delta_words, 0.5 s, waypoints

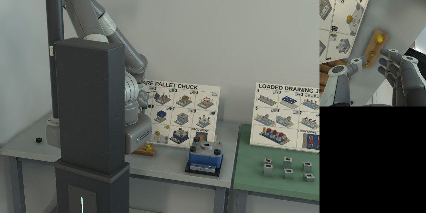R -82 708 1690, 1 100 0, 17 0 -99, 34, tips 0 -30 176, 30 27 178, 0 28 178, -30 27 178. Base. Camera 1575, 1 34 94, 100 -3 0

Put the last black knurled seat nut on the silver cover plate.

R left 143 down 14 away 25 ccw 31 open 1t500500500i500500500m500500500r500498500 B500500500
